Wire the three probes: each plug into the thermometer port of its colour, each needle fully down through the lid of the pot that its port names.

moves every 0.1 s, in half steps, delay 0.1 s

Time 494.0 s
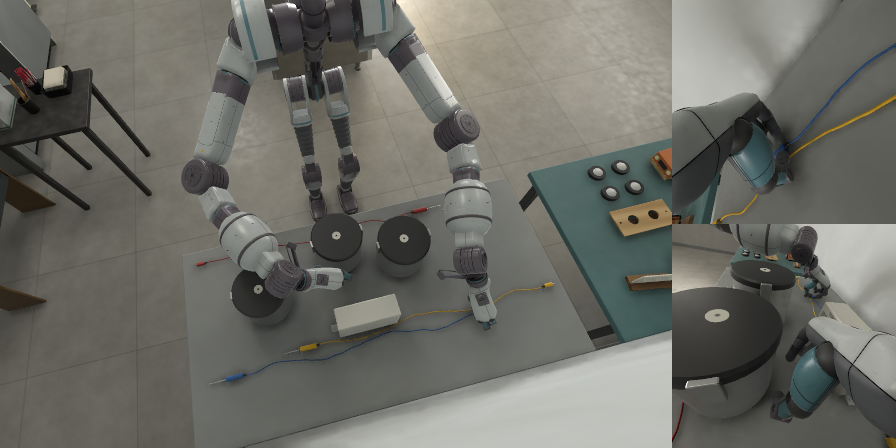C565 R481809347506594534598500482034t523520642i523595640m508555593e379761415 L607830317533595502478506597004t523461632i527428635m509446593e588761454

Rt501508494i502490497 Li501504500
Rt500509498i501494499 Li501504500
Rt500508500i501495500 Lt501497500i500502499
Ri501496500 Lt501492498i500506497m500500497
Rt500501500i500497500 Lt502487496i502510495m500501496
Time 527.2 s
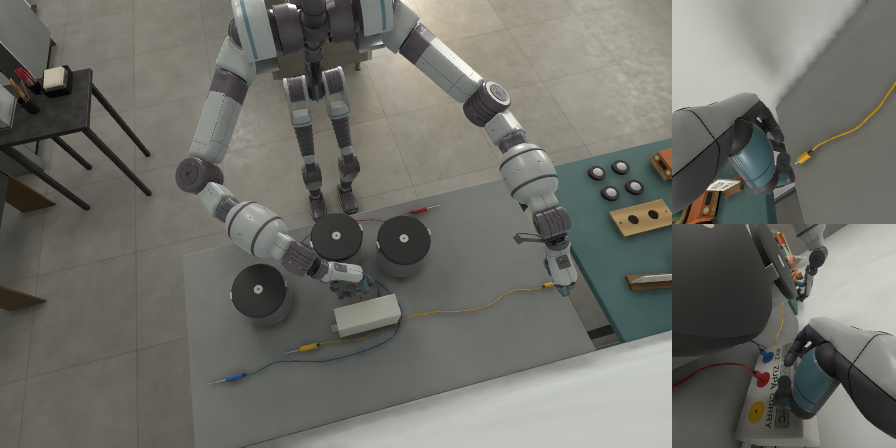C565 R501800326523585454597481515008t525538633i527579635m509553589e374757415 L665813340533594502476506597009t524463633i526421635m508446593e613751473

R437440473504536501500m500500501
R436458467504538501500m500500501
R435472465504538501500
R435480463505540503500
R434480461503540503500
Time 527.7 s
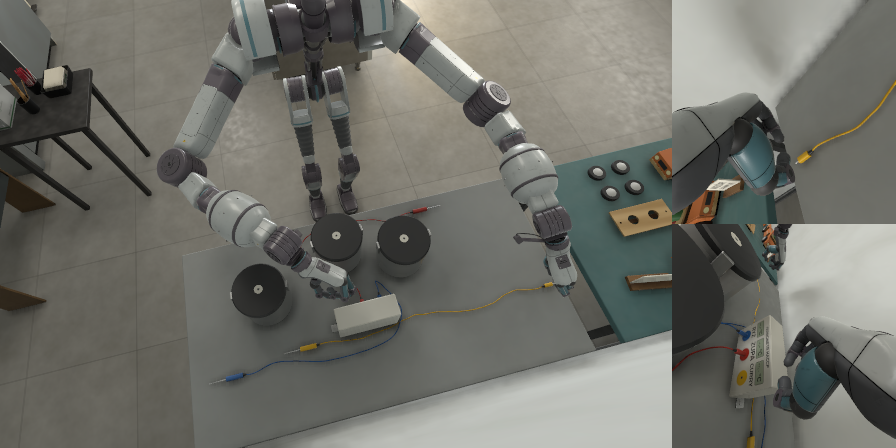C565 R483784319507588453597482481009t524537633i526579635m509555593e364749416 L665813340533594502476506597009t524463633i526421635m508446593e613751473

R434484461503540503500
R434490461503540503500
R436496459503540503500
R436502459505540503500e500496498
R438508458505540503500e503496497
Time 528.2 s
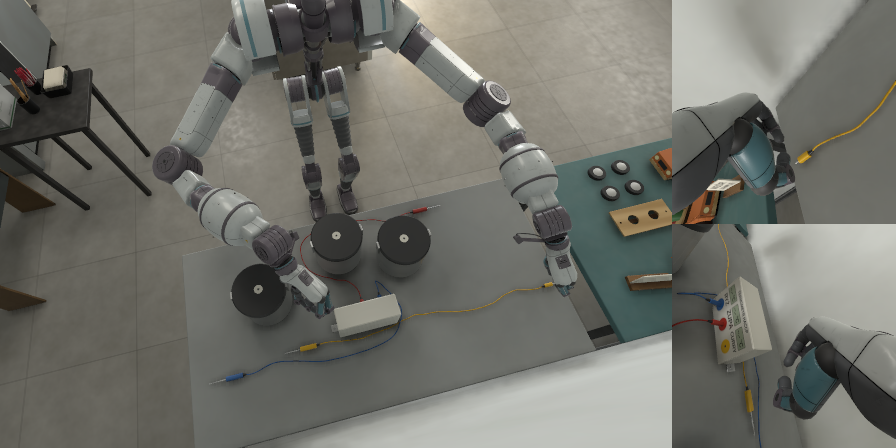C565 R465781309489590457584485448009t524537633i526579635m509555593e362747417 L665813340533594502476506597009t524463633i526421635m508446593e613751473

R438508458503540503500e509498494 L500502500
R438508458503540503500e513500493 L500512500
R438510458503540503500 L500528500502502500500
R437512456503540503500 L502548500
R435514453503540503500 L502560498502504500500
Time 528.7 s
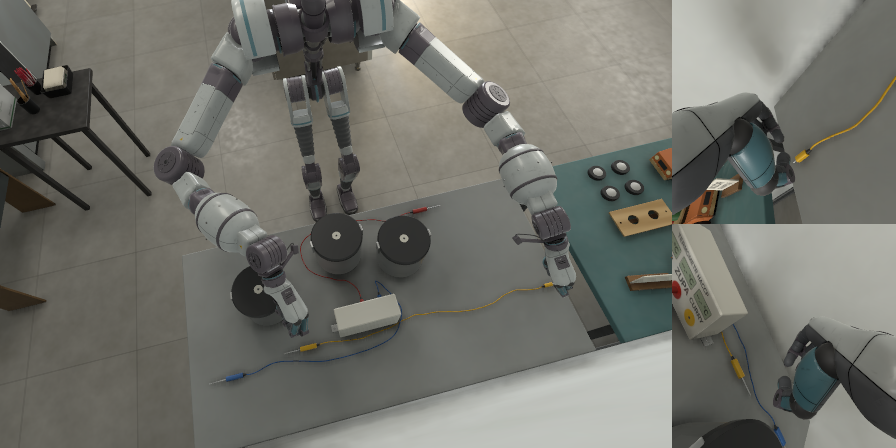C565 R450783300476591466564489424009t524537633i526579635m509555593e364747415 L665815340533594502476506597009t524463633i526421635m508446593e612752473

R434516449505540503500 L502564500
R433518447505538503500 L500552500
R438518448503536503500e537492480 L500540500500500500500
R445518455503530503500 L498532500
R460510466501522504500 L500518500
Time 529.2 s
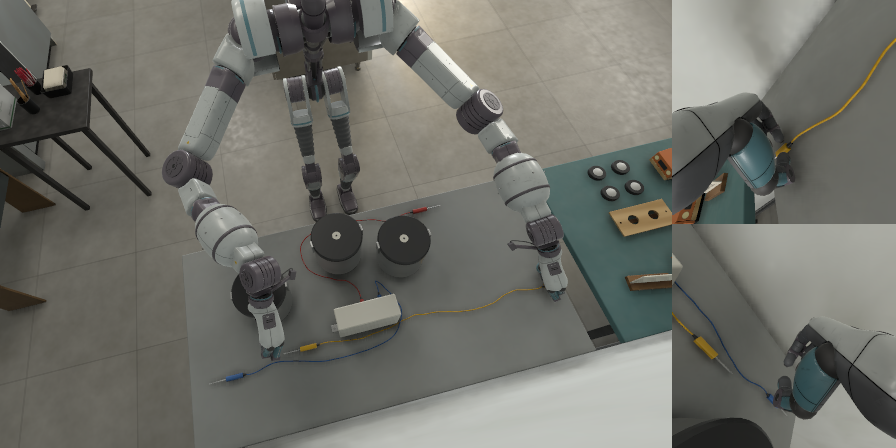C565 R432787287464592481532494406009t524537633i526579635m509555593e371747412 L666829340533594503478504597009t524463633i526421635m508446593e607756469

R475508479500514502500 L500516502
R492508490500506502500
hold
R503502497 L500516500
hold
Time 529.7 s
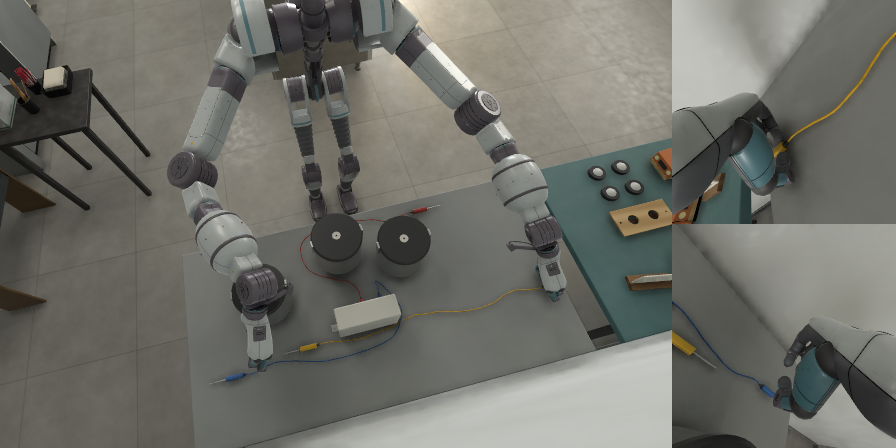C565 R426789282462591487521495402009t524537633i526579635m509555593e376746409 L666830340533594502478505597009t524462632i526421634m508446593e606756469

Lt501501502
Li500499502
hold
R505502495
R505502493
hold
Li499499502
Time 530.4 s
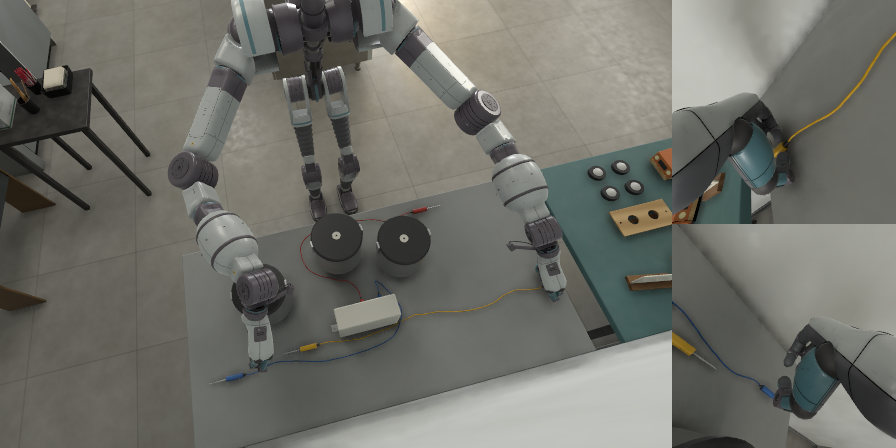C565 R426789282461591487522495403009t524537633i526579635m509555593e376746409 L666830340533594502478505597008t524462633i526421635m508446593e606756468

hold
Lt501502502
Lt501498501i500502501
Lt500496500i500505500
hold
Lt500497500
Li500504501
Lt500498501
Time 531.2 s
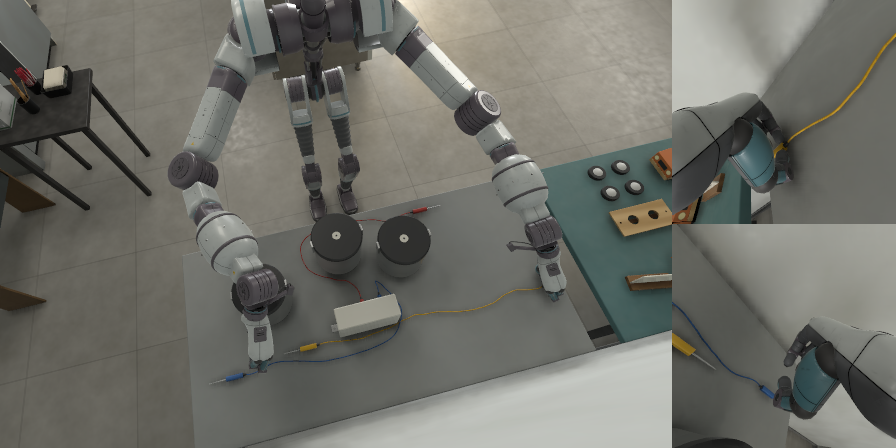C565 R426789282461591486522495403009t524537633i526579635m509555593e376746409 L666830340533594502478505597003t524458633i527425634m508446593e606756468

Lt500498501
Lt501497500i500504501
Lt501500499i500501500
Lt502496497i501505498m500500497
Lt502491495i502508496m500501496
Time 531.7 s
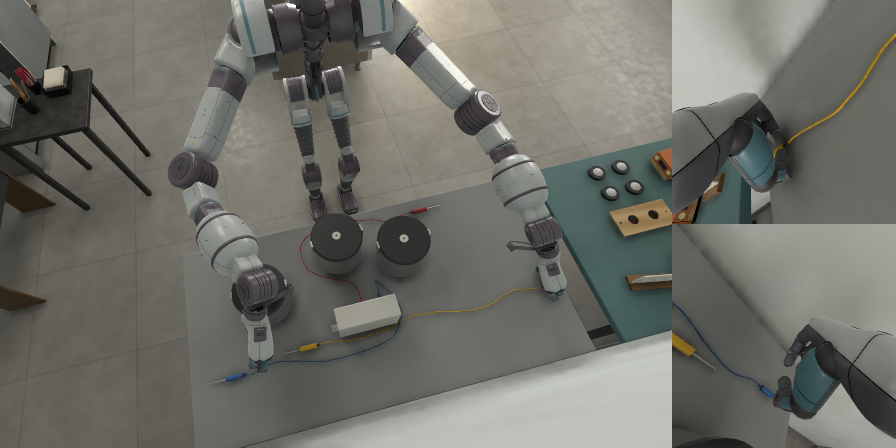C565 R426789282461591486522495403009t524537633i526579635m509555593e376746409 L666830340533594502478505597000t523457633i527427634m508446593e606756468

Lt502490496i502509497m500500496
L501512504m500500496
L500508502i501510497m500500496
L500500502t501490496m500500496
L500486502m500500496
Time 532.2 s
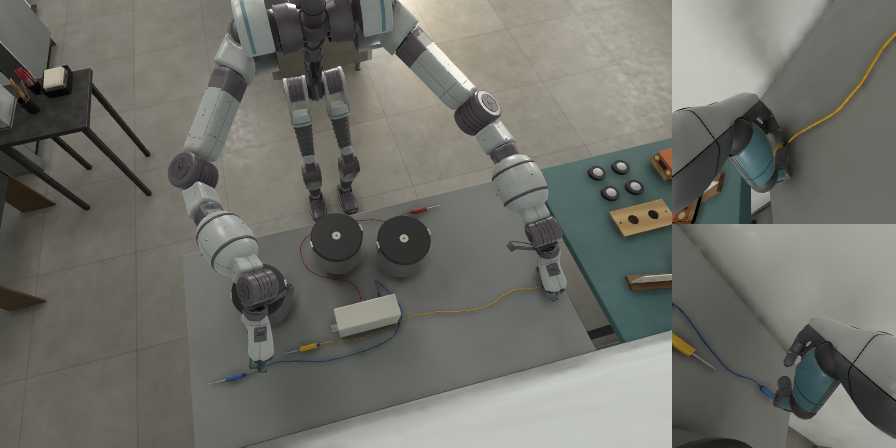C565 R426789282461591486522495403009t524537633i526579635m509555593e376746409 L666830340533594502478505597000t524456632i528428634m508446586e606756468

L496470501502502500500t502489495i502511495m500500496
L487450497502504500500t502491496i501508496m500500496
L466442495504510499500t502495498i501504498
L441444490505518497500m500499498e522482516
L419452485507526496500i501505498m500498498e517484513
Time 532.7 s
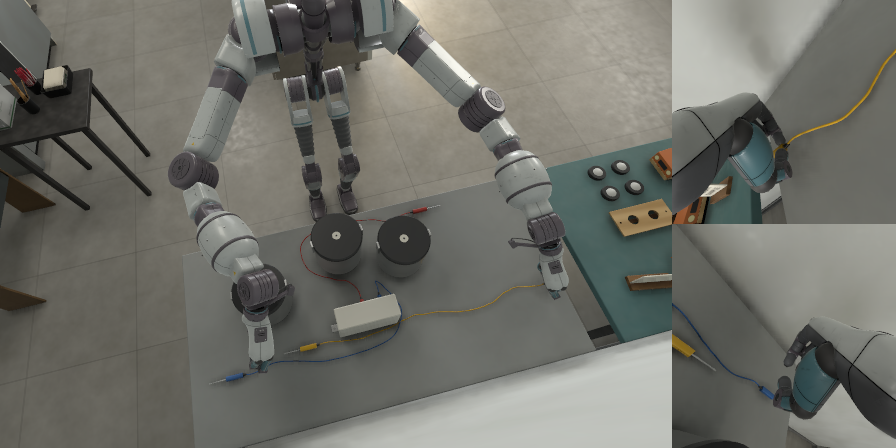C565 R426788281461591486522495403009t524537633i526579635m509555593e376746409 L664823340533594503480504598000t523456633i527428635m508446581e610754471

L402456480509530496500t502493497i501506497e509486504
L391460481511534496500t502492497i501507497e503490495
L388460481513536495500t501491496i501509496e498488490
L388462483514536497500t502490495i502510495e495488485
L388464485514536497500t502488495i502511494e492486481
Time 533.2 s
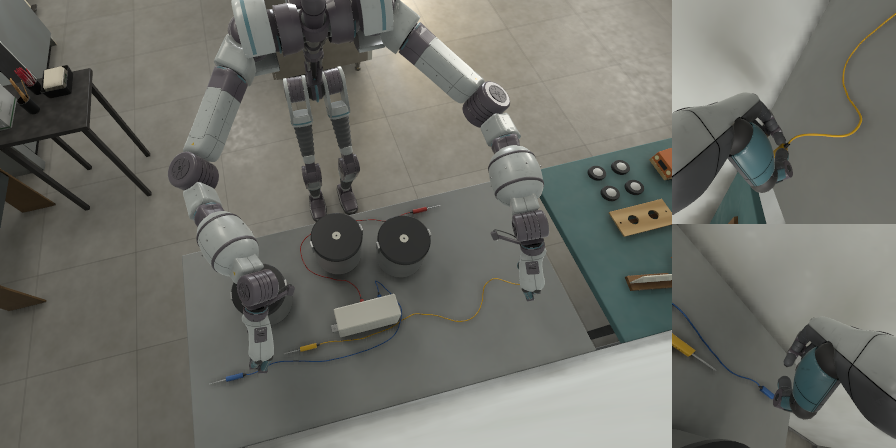C565 R426789282461591487522495403009t524537633i526579635m509555593e376746409 L639810335539592501507496600000t524456633i527428635m508444578e612751473

L387470490513538495500
L387474490513538495500i502512494
L386476492514538497500
L386478494514540497500
L387476496513540495500e479486470
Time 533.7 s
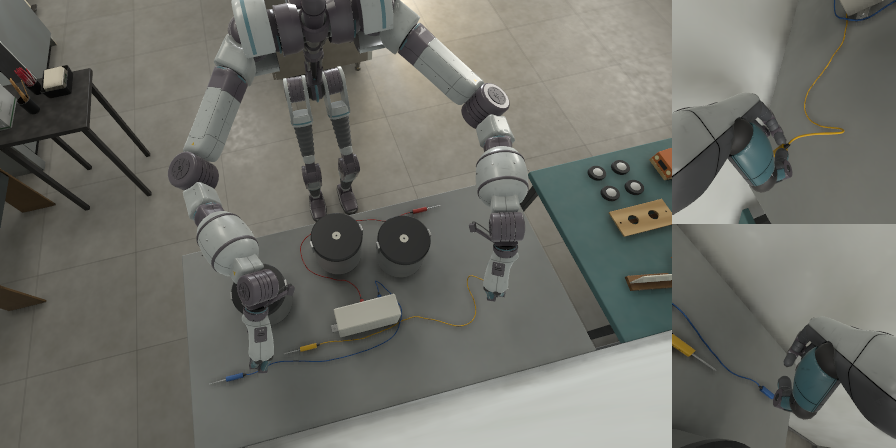C565 R426789282461591487522495403009t524537633i526579635m509555593e376746409 L611802332543590498538485591000t523455633i528429636m508444578e610749468

L387478496513540495500e476484464
L387478498513538495500e474484463
L388484502515538495500
L389484506513540495500
L390486510513540495500
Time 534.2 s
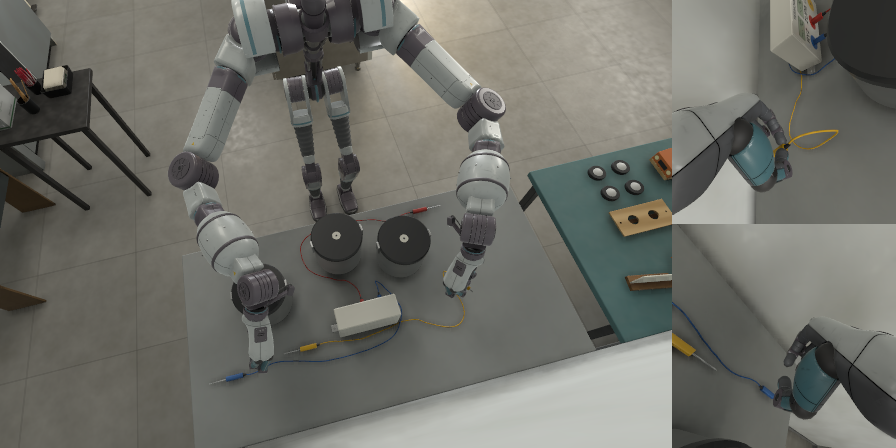C565 R426789282461591487522495403009t524537633i526579635m509555593e376746409 L584797331546589492565473571000t523455633i528429636m508444578e604746460

L391490515513538495500
L391488515513538495500
L390490514513536495500e461488463
L390496510513532495500e457490460
L387500508509526496500e452494459
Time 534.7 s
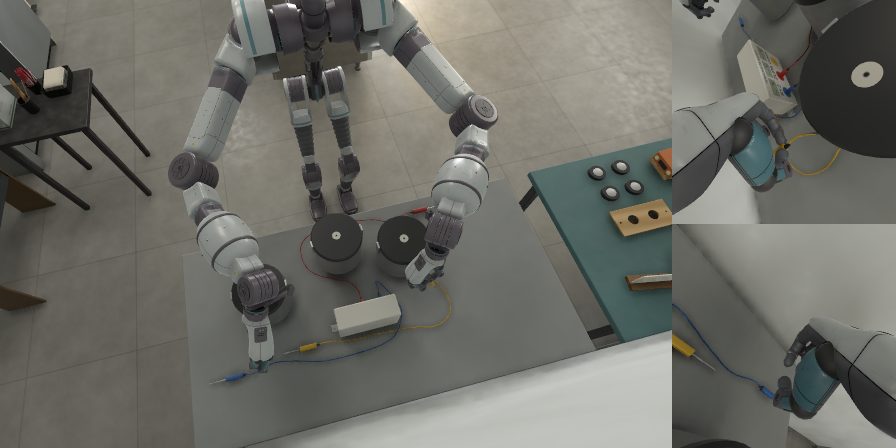C565 R426789282461591487522495403009t524537633i526579635m509555593e376746409 L559794334546587486581464545000t523455633i528429636m508444578e596744452

L385510507508520498500t503489495i501511494
L384510503506516499500t503493497i500507496
L384514501506512499500t502495498i499506497
L385520498504510499500i500506497
L392522495502508500500i501505497
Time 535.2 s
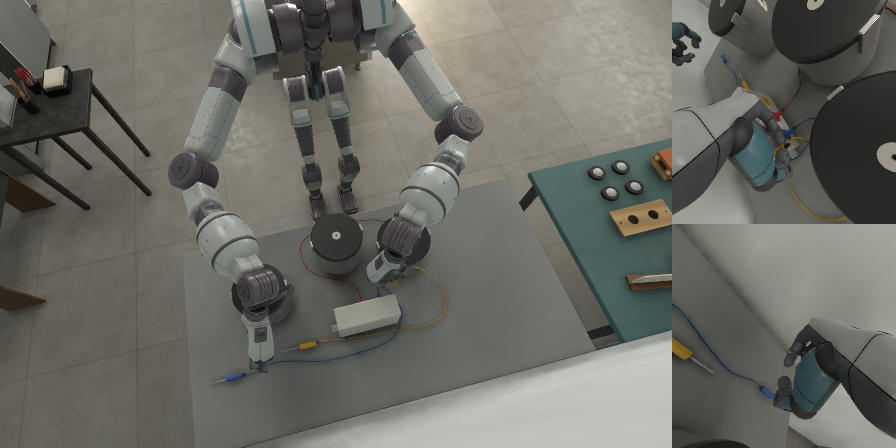C565 R426789282461591487522495403009t524537633i526579635m509555593e376746409 L527796336546587483587458525000t524456633i527429635m508444578e582745442

L402528491e438506468
L412532488500502500500
L419536487t502494497i501506496
L425540486i501505497
L433542484
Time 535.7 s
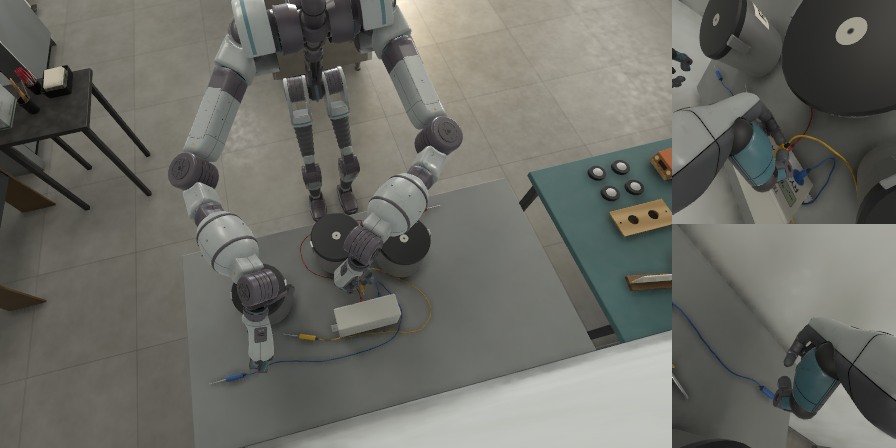C565 R426789282461591487522495403009t524537633i526579635m509555593e376746409 L503803333546587483588458521000t524456634i527429635m508444578e566747435

L444546486t501493497i501507497
L457550489t501492496i502508496
L469550490t501490496i502509496
L482546492t501489495i502510495
L491540496
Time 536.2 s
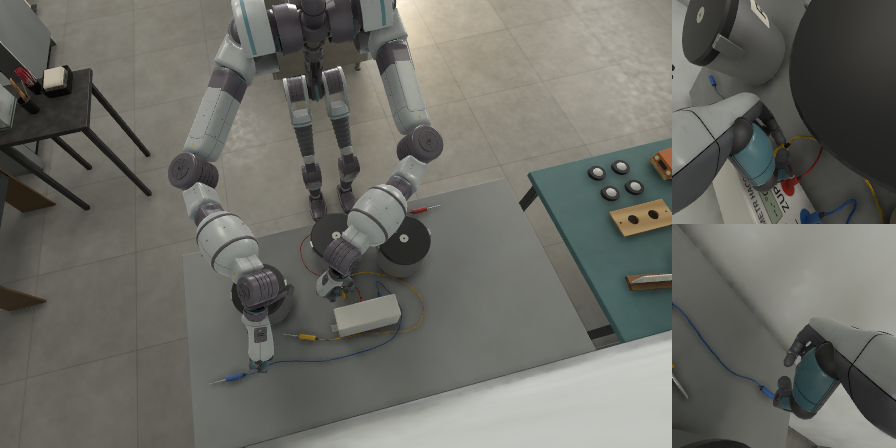C565 R426789282461591487522495403009t524537633i526579635m509555593e376746409 L490814330546587483588458521000t525456633i528429635m508444578e552752432

L496530499t501494497i500506496
L498520500t501495498i500506497
L500510500
hold
hold
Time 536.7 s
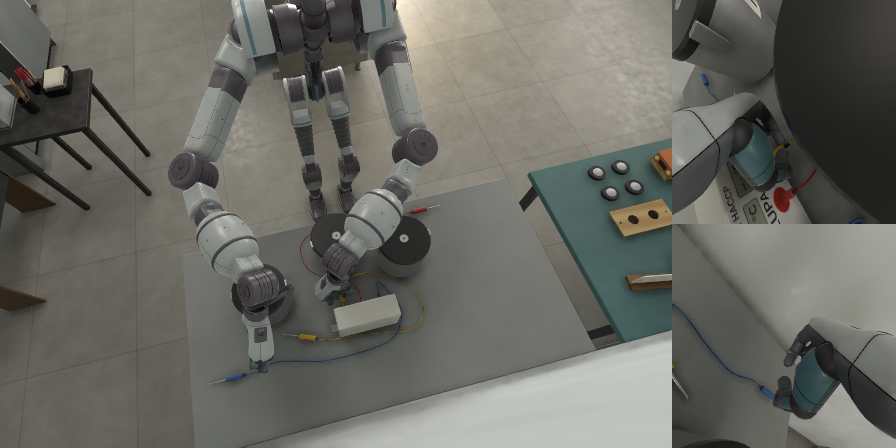C565 R426789282461591487522495403009t524537633i526579635m509555593e376746409 L489821329546587482588458521000t524456634i527429635m508444578e550755432

hold
L501500494502500502500
L501500487504498501500
L504498481504496501500
L504498479504496501500
L504500481
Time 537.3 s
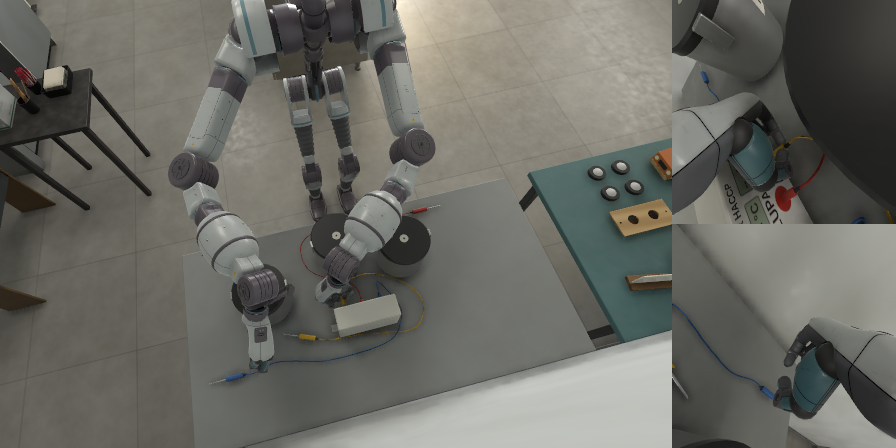C565 R426789282461591487522495403009t524537633i526579635m509555593e376746409 L489821327546588485588458521000t524456634i527429635m508444578e547754431

L505502485
L504502489
L500500492
hold
Lt500494497i501506497
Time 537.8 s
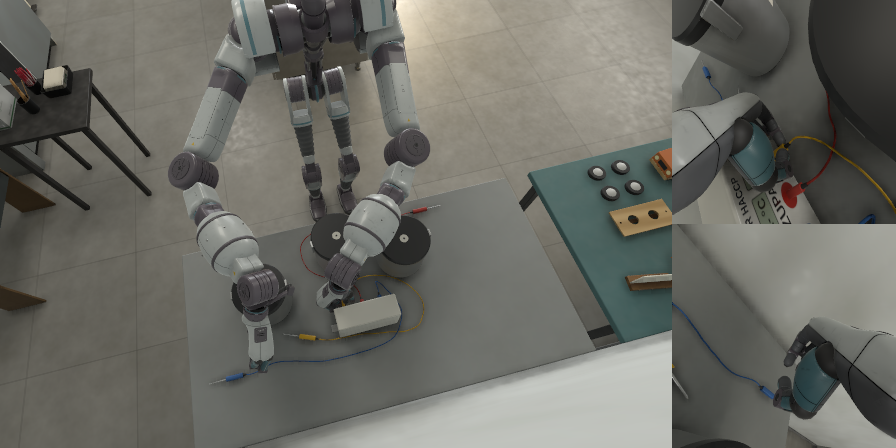C565 R426789282461591487522495403009t524537633i526579635m509555593e376746409 L490822324545588486588458522000t525456634i527429635m508444578e543752430

Lt500492496i501507496
Lt501491496i502508495
L502500498t501490495i502510495
Lt501484492i503515492m500500501
L501500496t502479489i504519488
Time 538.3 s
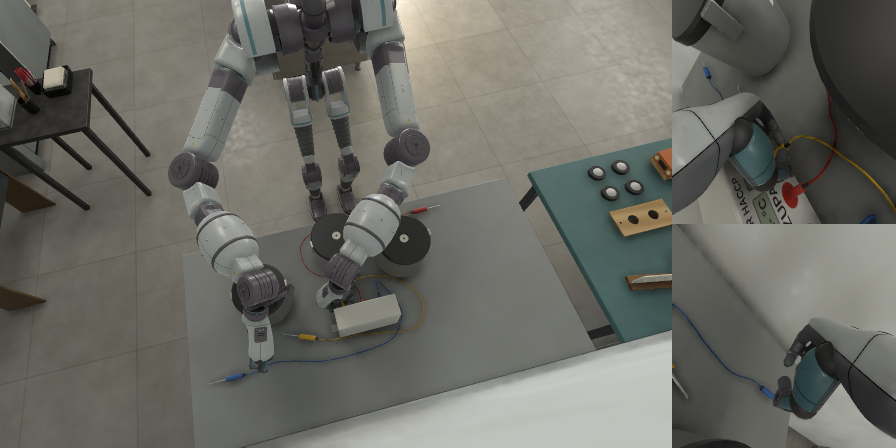C565 R426789282461591487522495403009t524537633i526579635m509555593e376746409 L490821324545588486588458522000t525456634i527429635m508444578e543752430

L503500493
L504500489t502478488i504520487
L504500489
L504500491m500500499
L502500491
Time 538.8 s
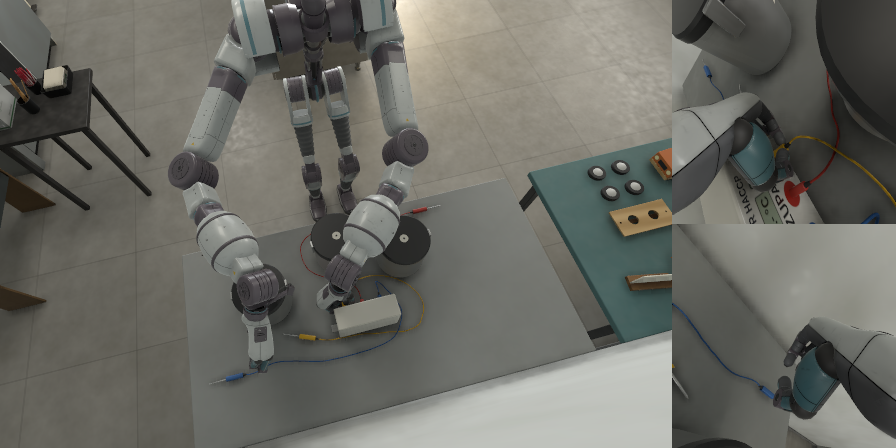C565 R426789282461591486522495403009t524537633i526579635m509555593e376746409 L490821322545588486588458522000t525456634i528429635m508444579e541752429

hold
hold
hold
L501502496t500489494i501511494
L502502498498500498500t499500500i500501500e506494499
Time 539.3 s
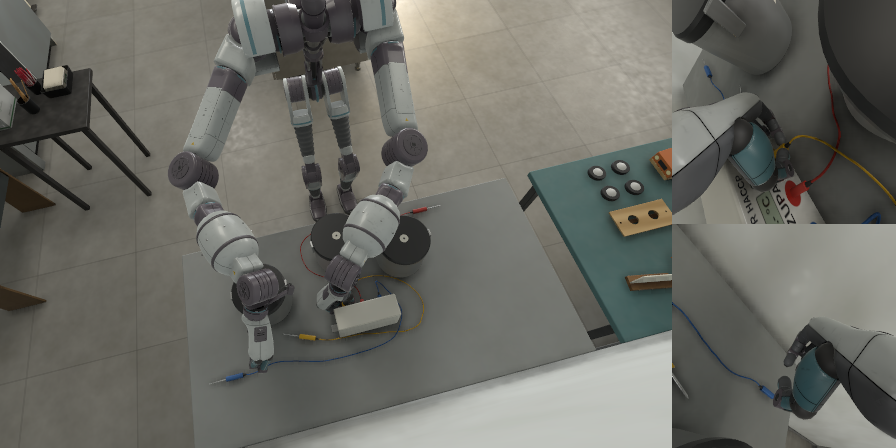C565 R426789282461591486522495403009t524537633i526579635m509555593e376746409 L490821322545588486588458522000t525456634i528429635m508444578e541751429

L502502500491504498500t500501500i500499500
L504504501485508495500
L505508505478512494500t500501500i500499500
L503508505474514493500t500501500i500499500
L503506505476512495500t500505500i500494500m500500501
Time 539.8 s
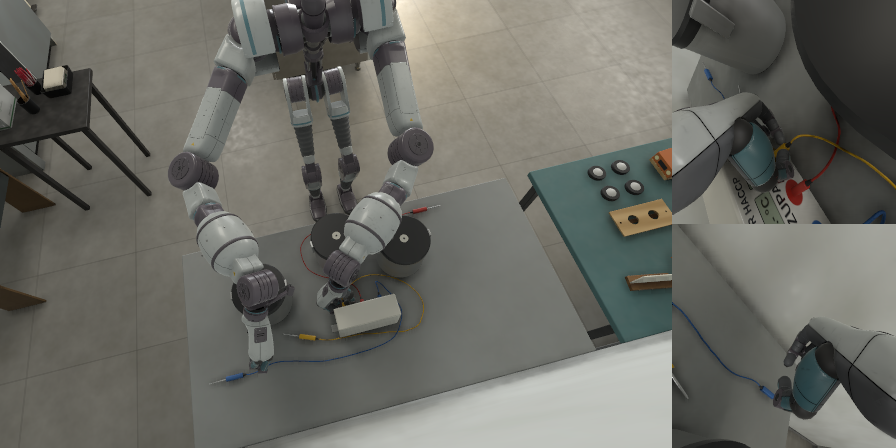C565 R426789282461591487522495403009t524537633i526579635m509555593e376746409 L490822322547586478588457522001t525457634i528428635m508444578e547753431

L503506503483510498500t500507500i499493500m500501506
Lt500505500m500500507
Lt499501499i499498500m500500507
Li499500500m500500507
Lm500501506
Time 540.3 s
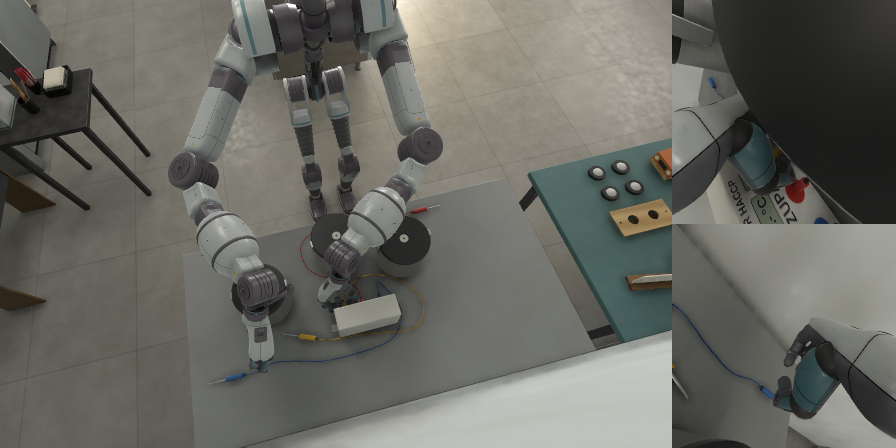C565 R426789282461591487522495403009t524537633i526579635m509555593e376746409 L491823322547580462588458521011t525464634i527421635m508444584e554756434

Lt500499500i500501500m500501505
Lt500496500i500503500
Lt500496500i501505500
Lt500496500i501505500m500500501
Li501505500
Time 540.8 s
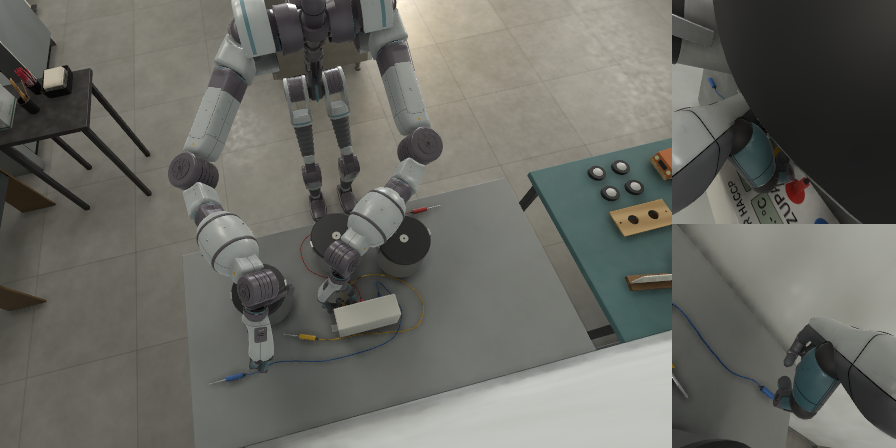C565 R426789282461591487522495403009t524537633i526579635m509555593e376746409 L491823322547580462588458521006t524461633i526423635m508446592e554756434

Lt500498500i500505500
Lt500497500i500502500
Lt500498499i500504498m500500499
Lt501489494i502512493m500500497
Lt502481489i504519488m500501496
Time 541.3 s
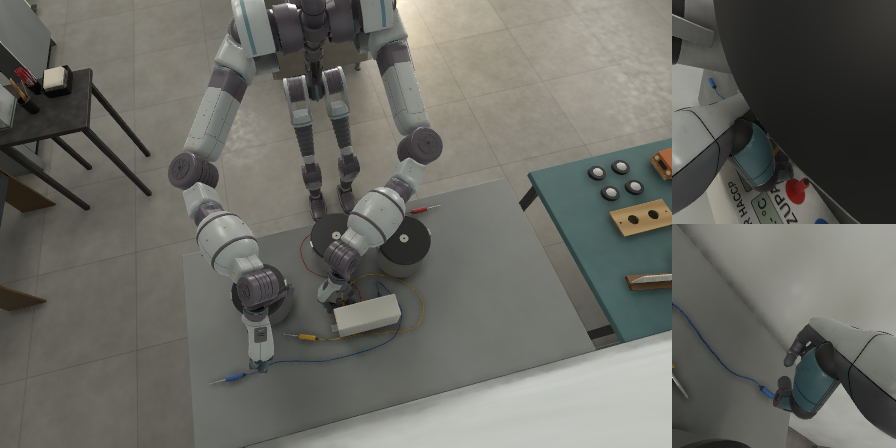C565 R426789282461591487522495403009t524537633i526579635m509555593e376746409 L491823322547580462588458521000t524457634i527428636m508446593e554756434

Lt503479488i504520487m500500496
L500498498t504478488i505522486m500500496
L499498494m500500496
L499498488m500500496
L502498483m500500496
